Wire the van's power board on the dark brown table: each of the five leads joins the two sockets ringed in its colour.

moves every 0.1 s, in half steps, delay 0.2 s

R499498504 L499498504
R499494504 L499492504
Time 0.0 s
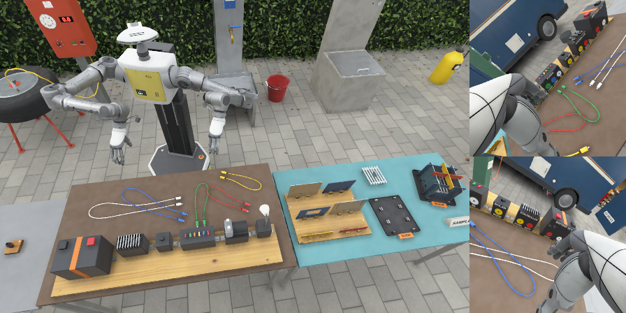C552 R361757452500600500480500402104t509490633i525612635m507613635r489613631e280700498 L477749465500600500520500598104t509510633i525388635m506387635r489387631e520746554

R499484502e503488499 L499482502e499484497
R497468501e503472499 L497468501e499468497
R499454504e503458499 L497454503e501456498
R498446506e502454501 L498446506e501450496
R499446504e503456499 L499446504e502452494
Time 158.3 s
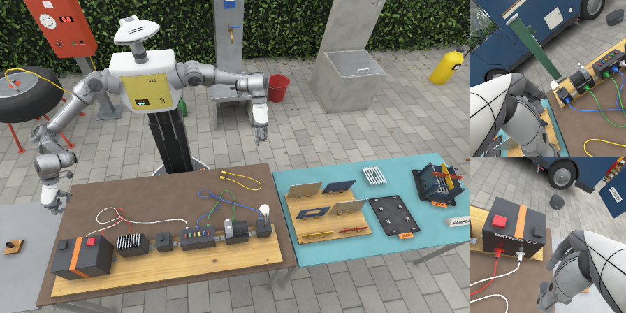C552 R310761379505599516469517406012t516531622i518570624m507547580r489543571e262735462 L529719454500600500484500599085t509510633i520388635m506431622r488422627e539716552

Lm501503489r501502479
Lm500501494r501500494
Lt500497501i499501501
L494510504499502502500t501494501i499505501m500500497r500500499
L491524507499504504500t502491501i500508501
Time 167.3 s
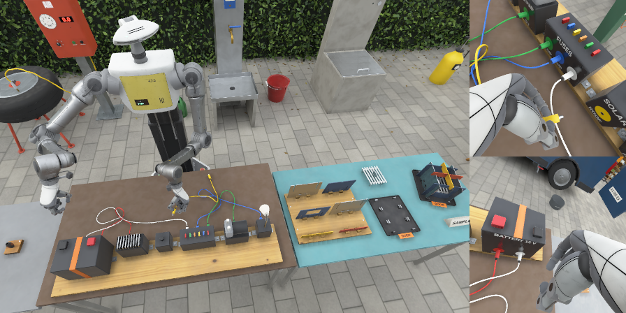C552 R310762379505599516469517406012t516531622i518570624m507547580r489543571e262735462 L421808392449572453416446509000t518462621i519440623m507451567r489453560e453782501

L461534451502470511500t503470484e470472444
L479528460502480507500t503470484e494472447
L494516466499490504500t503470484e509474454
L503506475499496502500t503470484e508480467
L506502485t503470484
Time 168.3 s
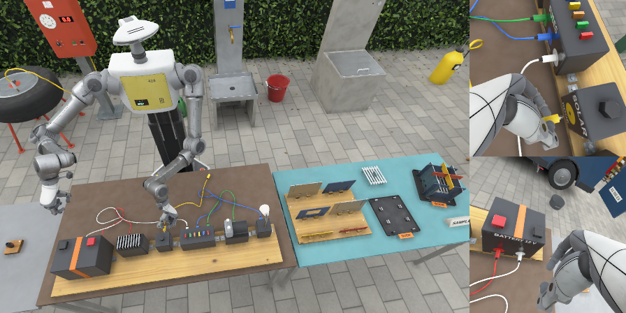C552 R310762379505599516469517406012t516531622i518570624m507547580r489543571e262735462 L412816374458569441422439484000t518462622i520440623m507451567r489453559e446772480

Lt501486494r500500501
Lt501486494
L503496503t501486494r500501501
Lt501486495
Lt501486495
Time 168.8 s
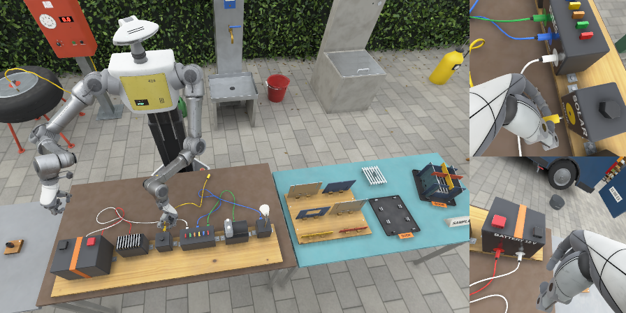C552 R310762379505599516469517406012t516531622i518570624m507547580r489543571e262735462 L412816374458569441422439485001t518462621i520439624m507451567r489453559e446772480

Lt501486495
Lt501486494
L503500499t501486494
L507502494t501486494
L507502492t501486495
L505500491t501486495
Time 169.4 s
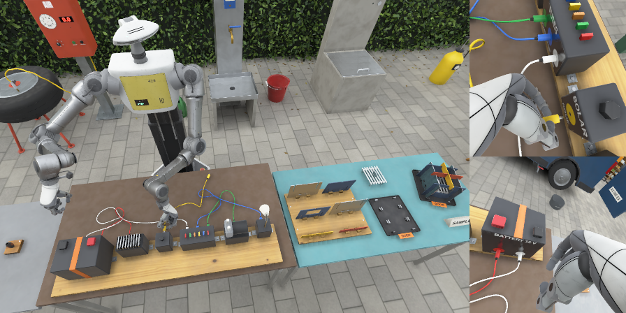C552 R310762379505599516469517406012t516531622i518570624m507547580r489543571e262735462 L412816373458569441422439485001t518462621i520439624m507451567r489454560e447772480

L504498491t501486495
L504496491t501486494
L503496493t501486494
L501496492t501486494
L501496492t501486495
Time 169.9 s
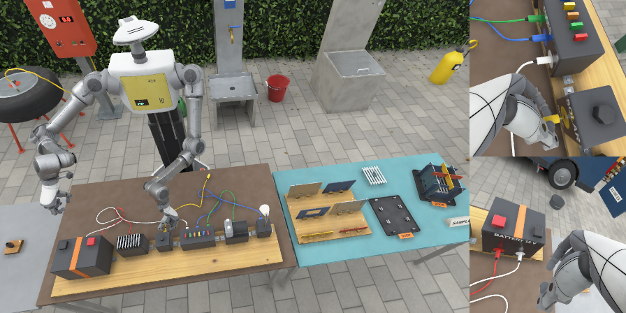C552 R310762379505599516469517406012t516531622i518570624m507547580r489543571e262735462 L413817370457569441422439485001t518462621i520439624m507451567r489454560e446770478

L502498490t501483493i502516491
L503498486t502480492i503519489
L503498482t502477490i502522486
L503496482t503474488i502524484
Lt504471485i505526482
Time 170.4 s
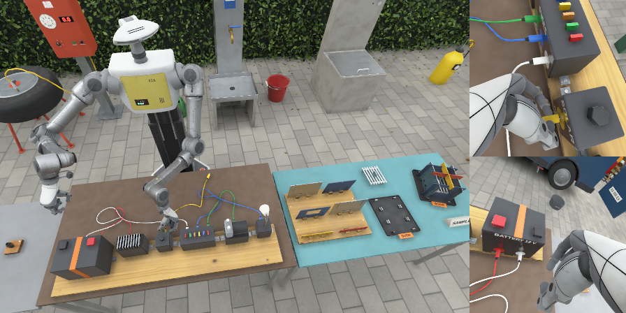C552 R310761380505599516469517406012t516531622i518570624m507547580r489543571e262735462 L413817368458569441422439484001t518462621i522439623m507451567r489454560e446769476

Lt503470485i505528480
Lt503470485
Lt503470485
Lt502484494i503515492
L502498494t500501500i500501500
L501498498i500499500
L499498502t500501500
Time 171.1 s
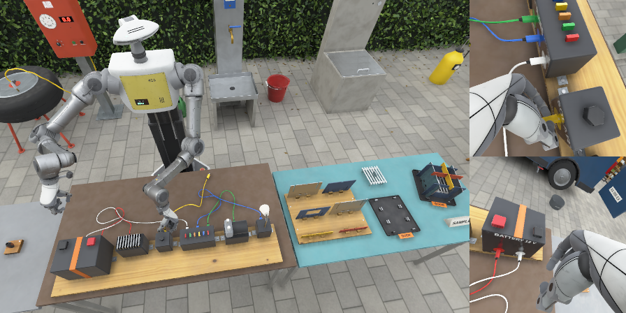C552 R310761380505599516469517406012t516531622i518570624m507547580r489543571e263735462 L413816367458569441422439485001t518462621i519440623m507451567r489454560e445768475

L500496506
L499492508t500501500i500499500
L501482515t499505500i499496500m500500501
L502468524500502500500t499506501i499492500m500501506r500502505
L511454532503508499500t499504501i499493500m500502508r500503507e524506509
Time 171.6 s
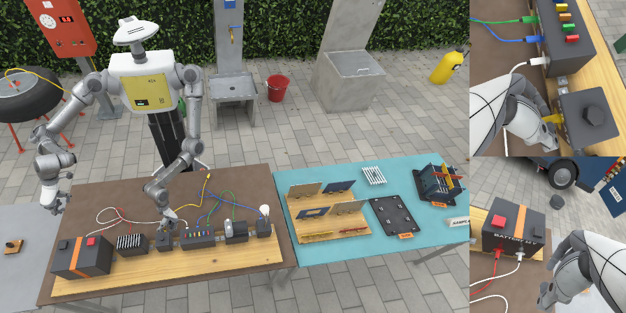C552 R310762379505599516469517406012t516531622i518570624m507547580r489543571e262735462 L413816368457569441422439485005t517464621i519436623m507451567r489454560e445769475

L527442536506516496500t500501501m500502508r500503507e541502505
L549432534510524491500i500499500m500500506r500501506e556498500
L569424532513534488500i500501500m500500504r500500504e573488489
L580422532516540487500m500500503e602470479
L582424531516542487500r500500502e607458476
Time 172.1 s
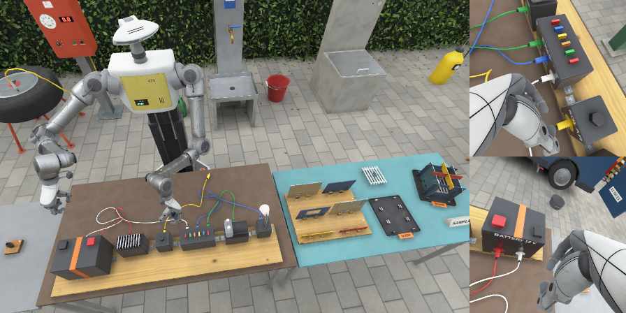C552 R310762379505599516469517406012t516531622i518570624m507547580r489543571e262735462 L420801377454574451418443493012t516469622i518428623m507453578r489457569e454771479

L584430534513544483500r500500501e598458483
L589436536512548479500e593460492
L592442539511548476500e592458498
L592446539509548476500e593456507
L592448539507550475500e593452514
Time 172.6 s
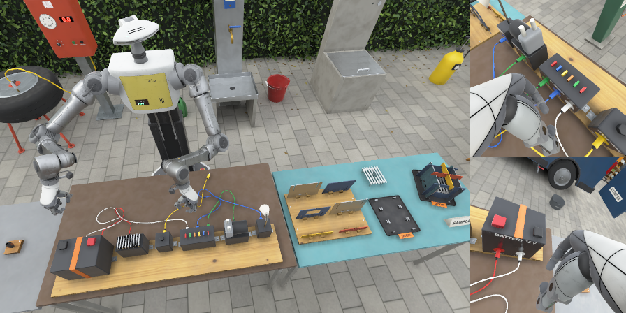C552 R310762379505599516469517406012t516531622i518570624m507547580r489543571e262735462 L442784386453586479412457521012t516469622i518429623m507453580r489457571e480762476

L594448540507550475500e594448518
L591450541507548477500e603430522
L590450540507548477500e607416527
L588452539507548477500e592420533
L585454541507546477500e576432537
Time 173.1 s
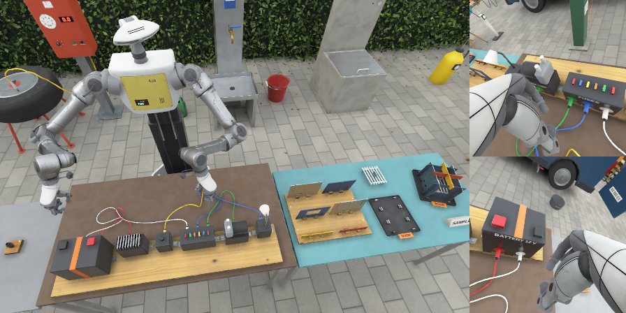C552 R310762379505599516469517406012t516531622i518570624m507547580r489543571e262735462 L467771398470595502422474557012t516469622i518429623m507453580r489457571e506749481

L570460535505536481500e558446534
L547472524503524486500
L526486512502514494500
L511494506
hold
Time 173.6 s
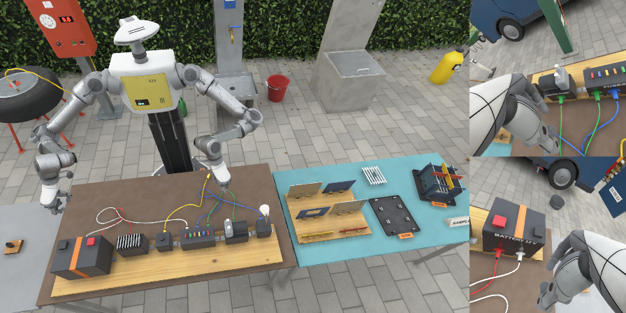C552 R310761379505599516469517406012t516531622i518570624m507547580r489543571e262735462 L485761406490599513441483579012t516469622i518429623m507453580r489457571e525732490

L499498502500500500500
hold
R506500507500498500500
R517506511499496497500
R539514521498490495500
R562524534498482493500e510520508
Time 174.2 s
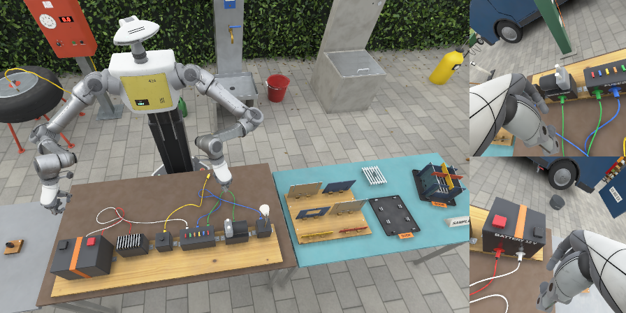C552 R310762380505599516470517406012t516531622i518570624m507547580r489543571e262735462 L486761407490598514442483580012t516469622i518429623m507453580r489457571e526731491

R580532543499476491500
R589534548498474489500
R591534549498474489500
R591536547498472489500
R591536547498472489500
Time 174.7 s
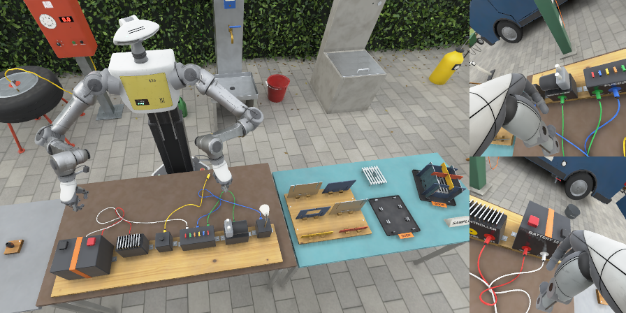C552 R325768387508598516485517403012t516531622i518570624m507547580r489543571e265742465 L486761407490598514442483580012t516469622i518429623m507453580r489457571e526731491

R592538550498474489500
R592538550498474489500
R593536548499472487500
R591536547498472489500
R589536548498474489500
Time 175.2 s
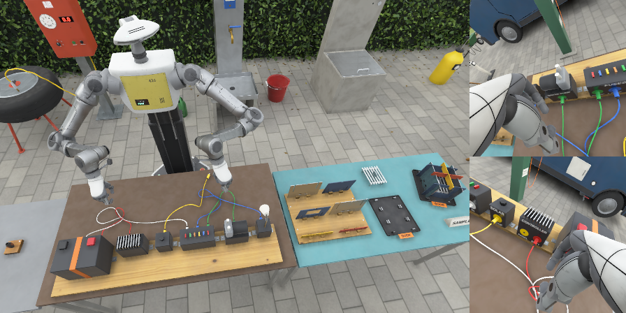C552 R353779401514598517514515402012t516531622i518570624m507547580r489543571e273753468 L486761407490598514442483580012t516469622i518429623m507453580r489457571e526731491

R591534547499474487500
R593534548500472487500
R593532548502472488500
R595528549502472488500e547522490
R595526549502472488500
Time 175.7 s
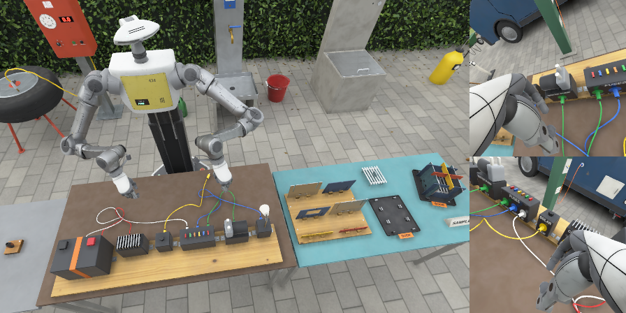C552 R378789414520596520540511409012t516531622i518570624m507547580r489543571e284763470 L486761407490598514442483580012t516469622i518429623m507453580r489457571e526731491

R595526549504472489500
R595526549505472487500
R596526547505472487500
R594524546506474489500
R592524545506474489500
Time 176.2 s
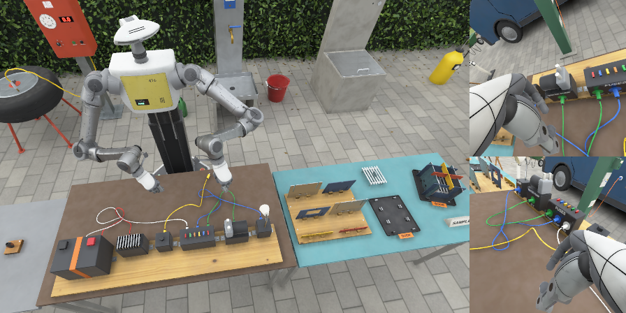C552 R404796427522593529563509423012t516531622i518570624m507547580r489543571e298769468 L486761407490598514442483580012t516469622i518429623m507453580r489457571e526731491

R593526548504472489500
R595526549504472489500
R594528546504474489500
R589530542504474489500
R578538538504478491500
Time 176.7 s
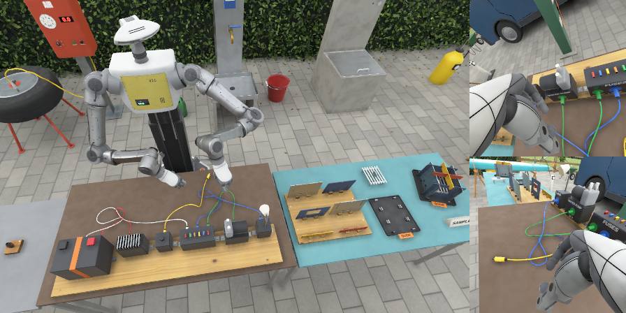C552 R430804441522589540582506443012t516531622i518570624m507547580r489543571e316772464 L486761407490598514442483580012t516469622i518429623m507453580r489457571e526731491

R568546534505480491500
R561550531505482493500
R556550527504484495500
R545544521504488495500
R531528514503492497500
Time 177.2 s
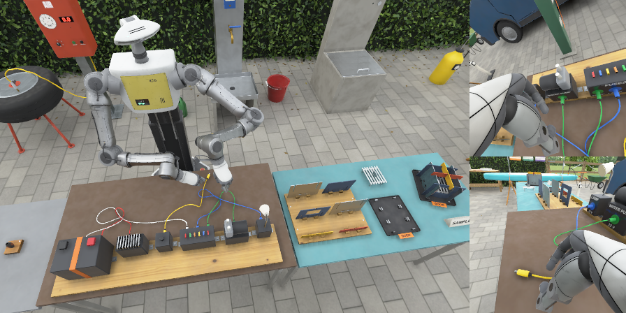C552 R451815451519586548592501462012t516531622i518570624m507547580r489543571e334771461 L486761407490598514442483580012t516469622i518429623m507453580r489457571e526731491

R514514508501496498500
R503504503
hold
R497498501
hold
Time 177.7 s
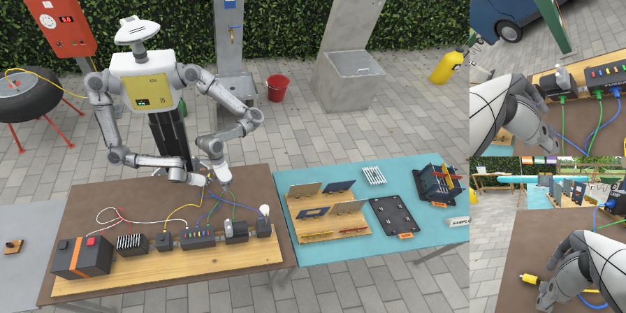C552 R459822455517584552595500469012t516531622i518570624m507547580r489543571e342771461 L486761407490598514442483580012t516469622i518429623m507453580r489457571e526731491

R500500506
R503504514
R506512524500498500500
R510520531
R510524531
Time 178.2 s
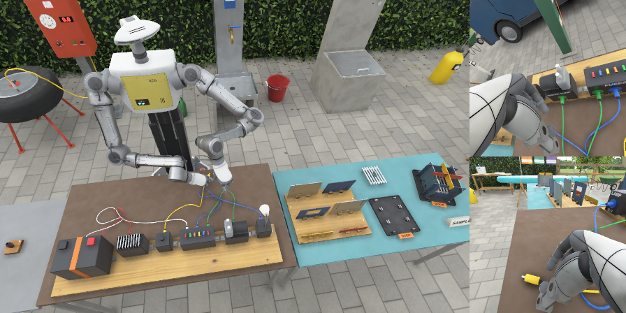C552 R460823457517584551595500469012t516531622i518570624m507547580r489543571e343771462 L486761407490598514442483580012t516469622i518429623m507453580r489457571e526731491

R506524524
R503520514
R498516506
R497508501
R497506501
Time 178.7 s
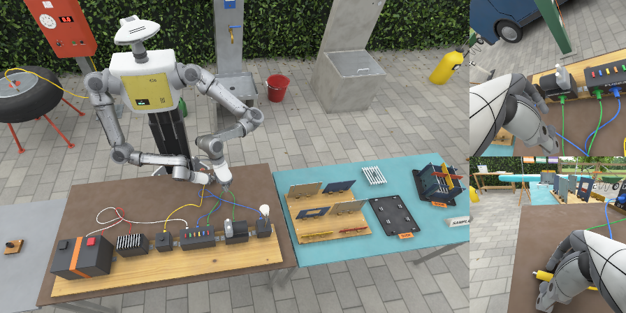C552 R462829462517584552595500469012t516531622i518570624m507547580r489543571e346773466 L486761407490598514442483580012t516469622i518429623m507453580r489457571e526731491

R497506501i499500500
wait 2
Rt500502501i500497501
Rt500504501i500496501
hold
Rt501504500i501495500
Rt501504500i501495500
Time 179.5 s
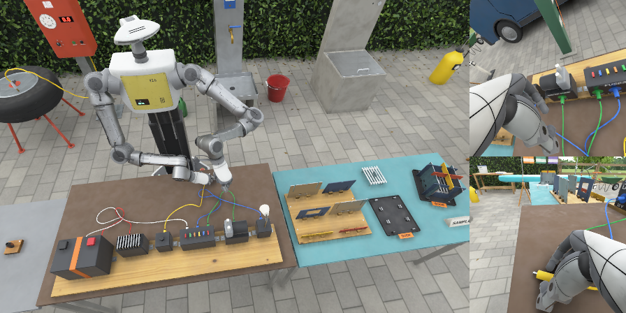C552 R462829462517584552595500469010t517532622i518569623m507547580r489543571e346773467 L486761407490598514442483580012t516469622i518429623m507453580r489457571e526731491

hold
Rt500499500i499500500
Rt501510497i502489495m500500499r500500499
Rt502522491i504479487m500500497r500500497
Rt503531486i506472481m500500496
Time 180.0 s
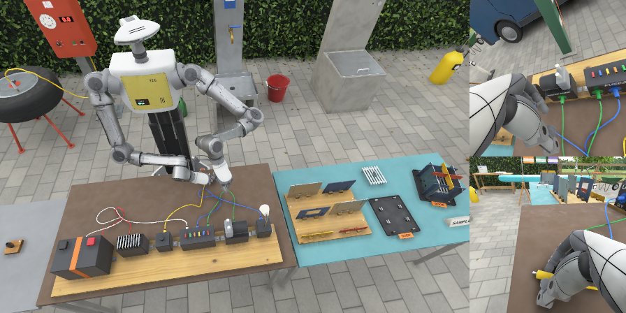C552 R462829462517584552595500469003t517536622i519563623m507547580r489543571e346773467 L486761407490598514442483580012t516469622i518429623m507453580r489457571e526731491

Rt503530486i505474481r500500497
Rt503530486m500500497r500500497
R497504501t503529486m500500497r500500497
Rt503529486m500500497r500500497
Rt503529487m500500497r500501497
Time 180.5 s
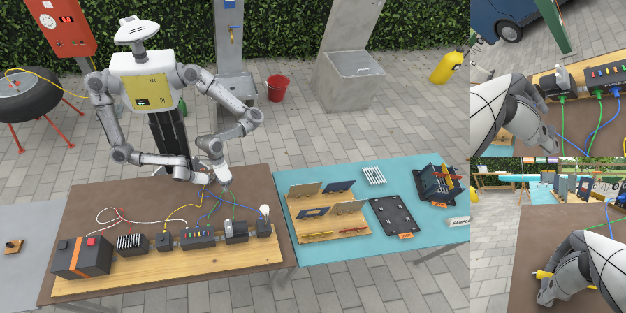C552 R462830462517584552595500469000t518538621i520561622m507547575r489543567e346773467 L486761407490598514442483580012t516469622i518429623m507453580r489457571e526731491

Rt503529487m500500497r500501497
R497500501t503529487m500500497
R497492501t503529486m500501497r500501498
R494476498500502500500t503529486
R488454493500508500500t503527487i505475483m500501498r500501499
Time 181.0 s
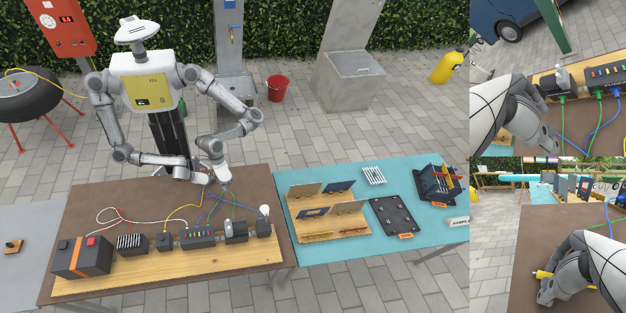C552 R462830462516584552595500469000t518538621i520561622m507547570r489544562e346773467 L486761407490598514442483580012t516469622i518429623m507453580r489457571e526731491

R472440479500522500500t502522491i504479488m500501498r500501498
R456432462502538501500t502517494i503484492m500501498
R444434451503548503500t501517493i503484491r500501499
R439438445503552503500t502521491i504480488
R438454443503554503500t502524489i505477485m500500501
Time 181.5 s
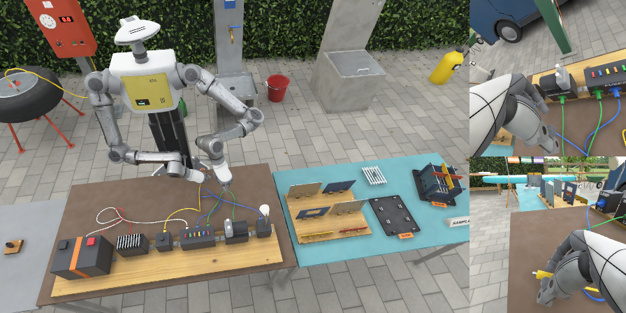C552 R457818457524584549589501454001t518538621i519561623m507549567r489546560e338776470 L486761407490598514442483580012t516469622i518429623m507453580r489457571e526731491

R439474441503556503500t503526487i506475482e468518539
R438490443505556504500t503529485i506473480e461506518
R436496442505556504500t503529485r500500501e463502512
R436498442503556503500t503529485i506473481e470502512
R438500443504558501500t503529485e482506519
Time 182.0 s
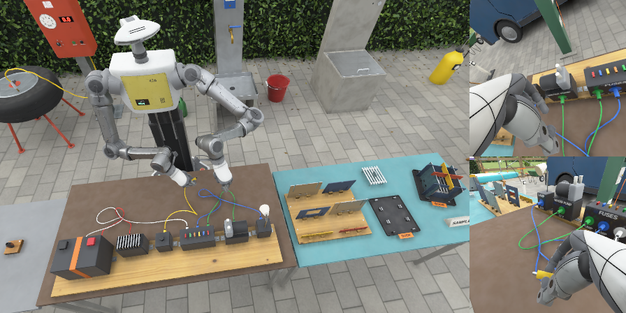C552 R442808441543584535556506417000t518538621i519561623m507549567r489547559e327781481 L486761407490598514442483580012t516469622i518429623m507453580r489457571e526731491

R440500443504558501500t503529485e489504513
R442500444503556503500t503529485e498504512
R440500443503556503500t503529485e499500502
R439500441504558501500t503529485e504500500
R439500441504560501500t503529485e506498489
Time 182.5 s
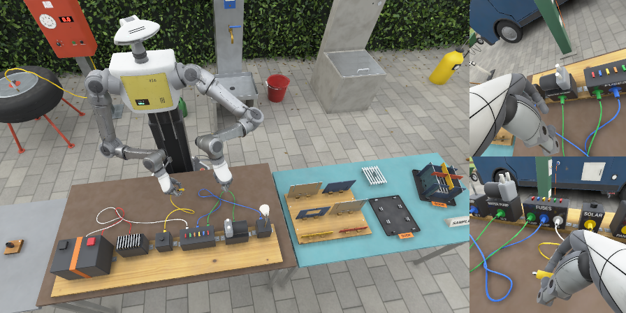C552 R427807424554584513507510401000t518538621i519561623m507549567r489547560e321782485 L486761407490598514442483580012t516469622i518429623m507453580r489457571e526731491

R440500443504558500500t503529485e510496485
R442500444504558500500t503529485e511492476
R442500444504558500500t503529485e516492474
R443498442503556499500t503529485e515488465
R443500442503556497500t503529485e511482453
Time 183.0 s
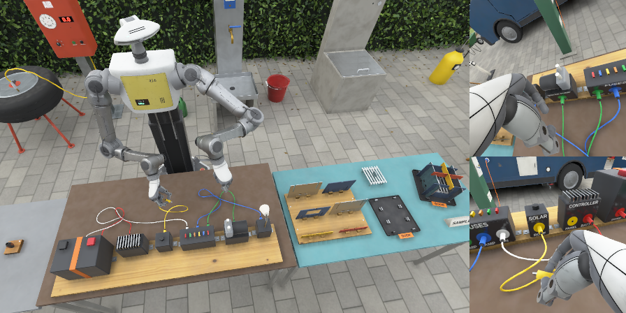C552 R411808407554583487456515411000t518538621i519561623m507549567r489547560e322781483 L486761407490598514442483580012t516469622i518429623m507453580r489457571e526731491

R443500440505558498500t503529485e518482453
R445498441504556500500t503529485e536488467
R446502444504556500500t503529485e545490476
R448510446503554499500t503529485e547490477
R451522448503550497500t503529485e547488477
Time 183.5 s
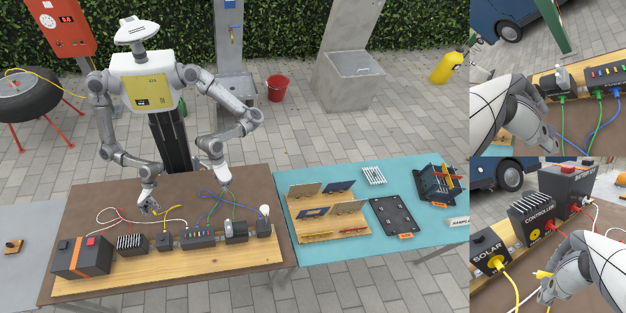C552 R396808390543583465418519446000t518538621i519561623m507549567r489547560e326778474 L486761407490598514442483580012t516469622i518429623m507453580r489457571e526731491

R455534449503546497500t503529485e544486474
R464536452501536498500t503529485
R481524459500522500500t503529485
R492512469500510500500t503529485
R499504480t503529485
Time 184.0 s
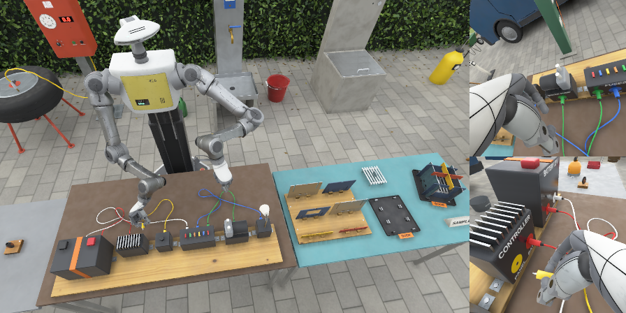C552 R383815375527583452404523486000t518538621i519561623m507549567r489547560e337775468 L486761407490598514442483580012t516469622i518429623m507453580r489457571e526731491

R500500489t503527487i506475483
Rt502522490i504479487m500500499r500501499
R497498501t501517493i503484491m500501498r500501498
Rt500512495i502488494m500500499
Rt500513495r499500500
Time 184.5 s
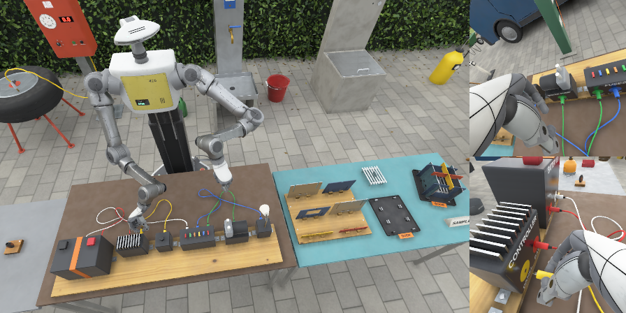C552 R383816369525583451403523490000t518538621i519561623m507549567r489547560e340773464 L486761407490598514442483580012t516469622i518429623m507453580r489457571e526731491

Rt500513495m500499501r500500501
Rt501513495
R496498499t501513495m500500501
R496498494t501513495r500499500
R497498490t501513495
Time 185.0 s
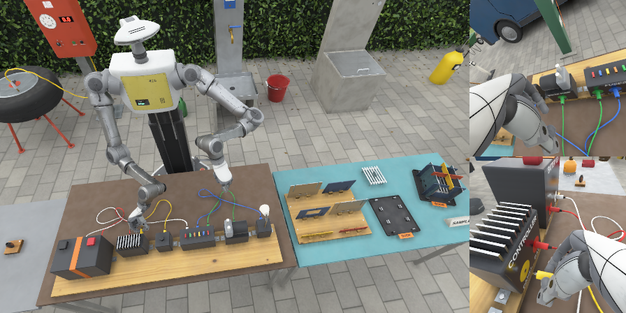C552 R383816369525583451403523490001t518538621i519561623m507549567r489547560e340773464 L486761407490598514442483580012t516469622i518429623m507453580r489457571e526731491

R500498489t500513495
R500496489t500513495
R499496491t500513495
R501498492t500513495
R501500492t500513495
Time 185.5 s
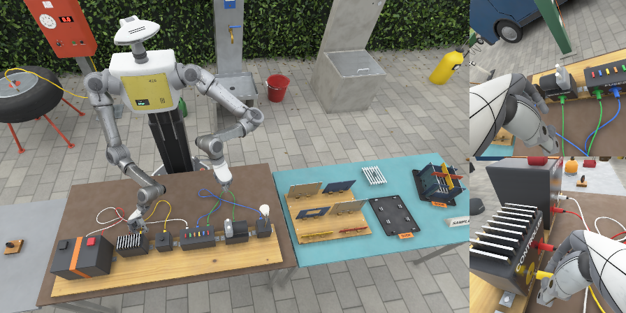C552 R383816366525583451403523490001t518538621i519561623m507549567r489547560e341772463 L486761407490598514442483580012t516469622i518429623m507453580r489457571e526731491

R499498491t500513495
R500498489t500516494i503484491
R502500484t501519492i504481489
R503500480t501522491i503479487
R503496480t502525489i502477485
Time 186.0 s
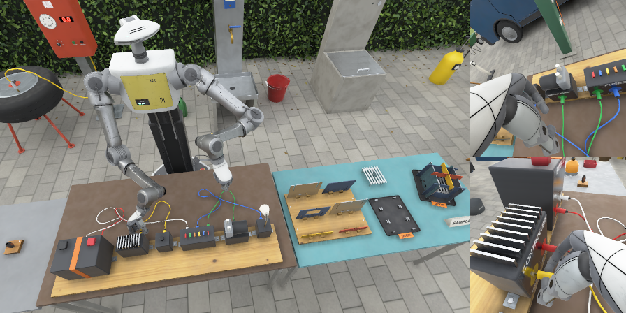C552 R383817365524584451403523490001t518538621i522561623m507549567r489547560e342771461 L486761407490598514442483580012t516469622i518429623m507453580r489457571e526731491

R501498485t503528487i505474482
Rt503529486i505473481
Rt503529486i506473481
Rt503529486
R501498492t502516494i503485492
R500498494t500501500i500499500
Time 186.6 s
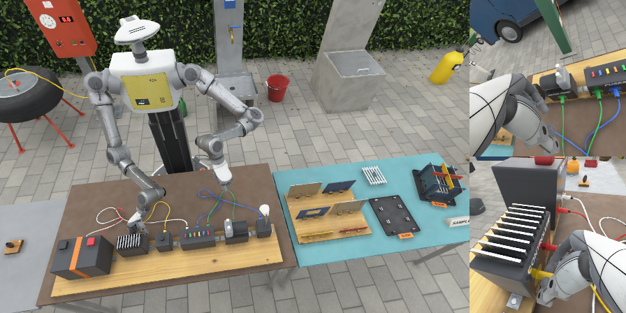C552 R384817363525583451403523490001t518538621i519560622m507549567r489546560e343770460 L486761407490598514442483580012t516469622i518429623m507453580r489457571e526731491

R499498497t500499500i500501500
R500498500
R499500504t500499500
R498498506i500500499
R498494506t499496500i499504500
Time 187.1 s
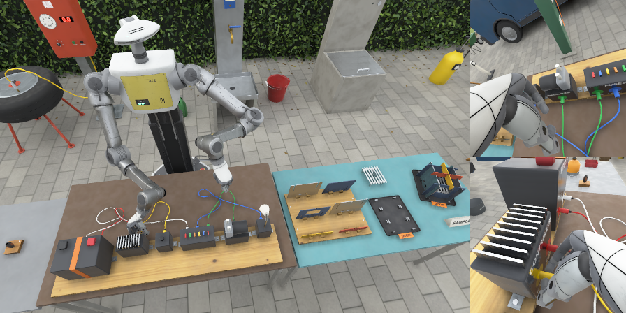C552 R384817362525583451403523490004t517536621i519563623m507549567r489546560e343770460 L486761406490598514442483580012t516469622i518429623m507453580r489457571e526731491

R499490508t499496500
R495482513t500497500i500503500e493500497
R492468521500498500500i500503500m500499505r500498505e484504503
R481448527504492501500t500500501i500503501m500498508r500497508e470506506
R466432528507480503500i499503501m500499509r500498508e452506503
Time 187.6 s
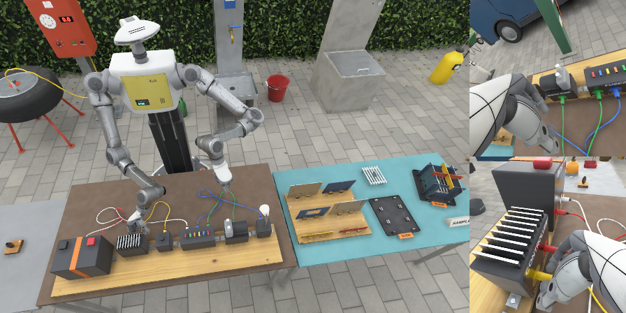C552 R383814365525583451403523490010t517532621i519567622m507549567r489546560e342770460 L486761407490598514442483580012t516469622i518429623m507453580r489457571e526731491

R452420525513470505500t500500501m500500506r500499506e436500495
R440414518517462506500m500500505r500500504e427490485
R434416516519456507500t500499500m499500502e420482479
R430420514517452511500m499500502e417474477
R430428516517450513500m500500501e417470477
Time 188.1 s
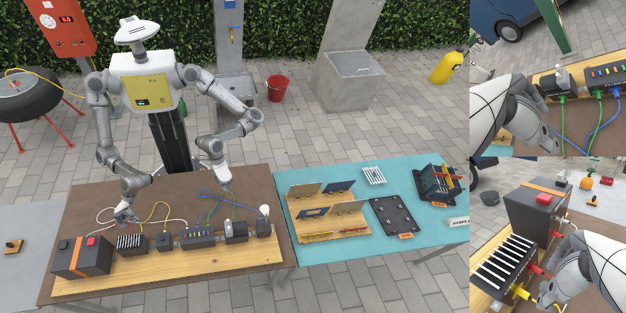C552 R373795371532589466407521468011t517532622i518570623m507547579r489543570e327771461 L486761407490598514442483580012t516469622i518429623m507453580r489457571e526731491

R432438517515450516500e419466478
R432444517514450518500e420462481
R430444516514450518500e421456483
R432444517513450518500e420452485
R434446518513452518500
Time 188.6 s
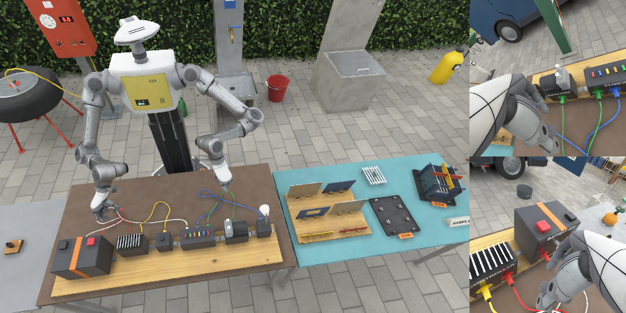C552 R354778376527596493428516432012t516531622i518570623m507547580r489544571e305764456 L486761407490598514442483580012t516469622i518429623m507453580r489457571e526731491

R436450517513452516500
R439450515513454516500e430442493
R448458514510462514500e433436492
R463470512507474509500e447446493
R480482507505484504500e470466495
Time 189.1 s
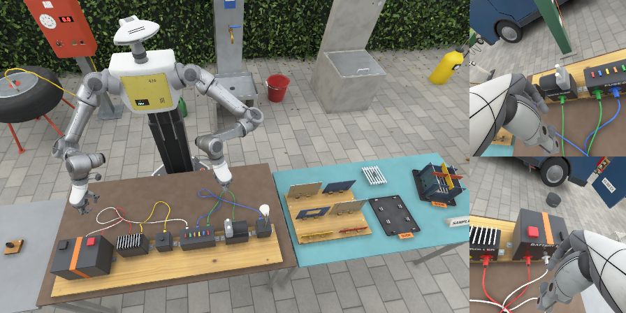C552 R338766381512599512458516411012t516531622i518570623m507547580r489544571e284750454 L486761407490598514442483580012t516469622i518429623m507453580r489457571e526731491

R492492504
hold
hold
R499498502
hold
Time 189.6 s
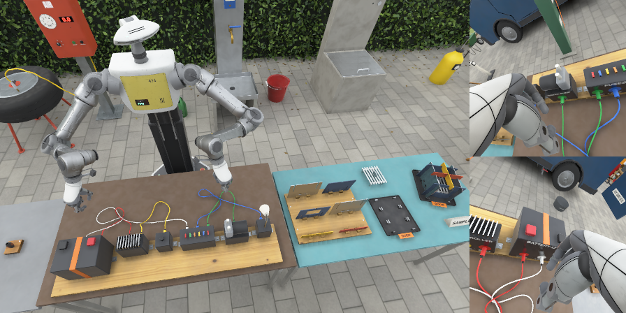C552 R333762382505598516470517406012t516531622i518570623m507547580r489544571e276742453 L486761407490598514442483580012t516469622i518429623m507453580r489457571e526731491

hold
hold
hold
hold
hold
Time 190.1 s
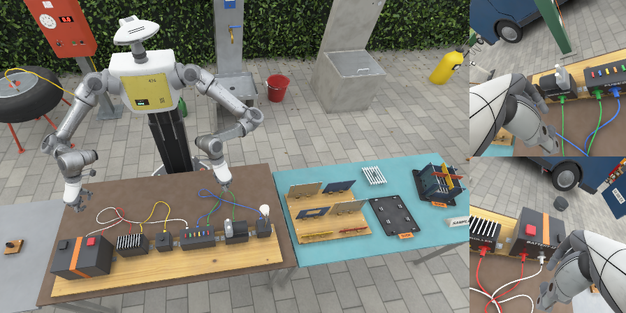C552 R333762382506598516470517406012t516531622i518570623m507547580r489544571e276742453 L486761407490598514442483580012t516469622i518429623m507453580r489457571e526731491

done
